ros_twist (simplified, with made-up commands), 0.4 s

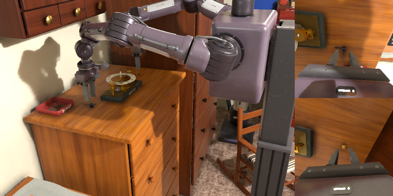R 629 -271 52, 0 0 -100, 42 -91 0, 34. L 631 149 53, 1 0 -100, -8 100 0, 34. Base. Camera -125 1020 574, 43 -79 -43, -89 -46 -4

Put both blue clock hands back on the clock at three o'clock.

right_twist: {linear: {x: -0.001, y: 0.000, z: -0.036}, angular: {x: -0.01, y: -0.02, z: 0.02}}
right_gripper: {position: 0.028}
left_twist: {linear: {x: 0.001, y: 0.000, z: -0.034}, angular: {x: -0.01, y: 0.03, z: 0.00}}
left_gripper: {position: 0.028}
cmd_vel: {linear: {x: 0.000, y: 0.000}, angular: {z: 0.000}}
